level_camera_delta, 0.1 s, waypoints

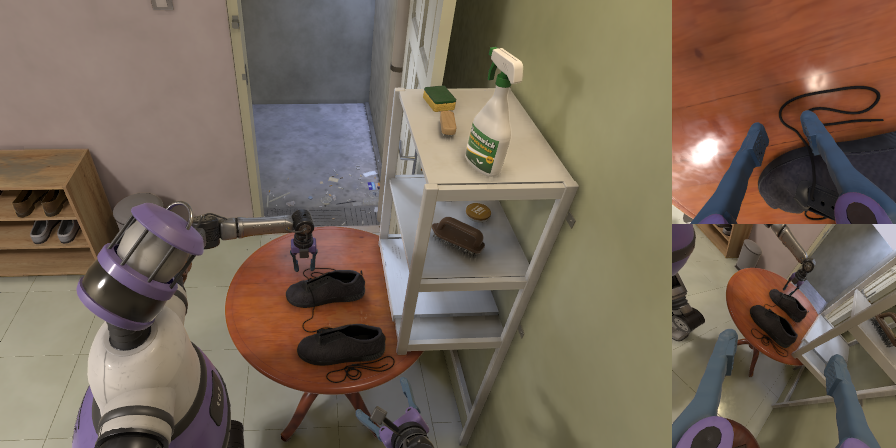R 117 964 524, -28 43 86, 82 -36 45, 100. L -94 1282 1216, 0 100 0, 100 0 9, 40. Camera 1322, 1 66 75, 100 -2 0

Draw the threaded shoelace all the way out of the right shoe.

R500500500 L499506499500500500476
